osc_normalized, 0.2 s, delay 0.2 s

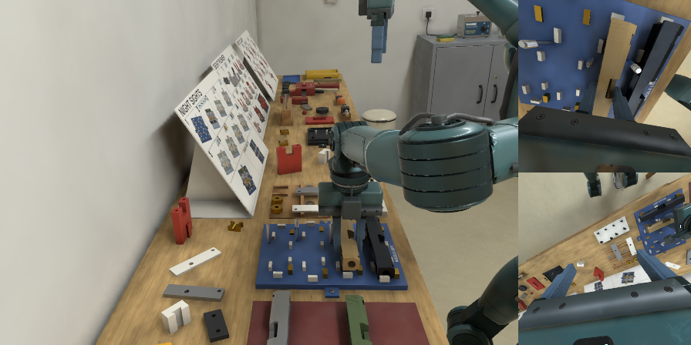R 399 -119 342, 0 0 -100, 0 100 0, 110. L 416 174 36, 0 2 -100, -97 -23 0, 29. Base. Camera 323 894 510, 31 -86 -41, -95 -32 -6

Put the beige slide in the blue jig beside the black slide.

[0.000, 0.000, 0.000, 0.000, 0.000, 0.000, -1.00, 0.004, -0.006, -0.008, -0.025, -0.004, 0.000, 0.99, 0.000, 0.000, 0.000]
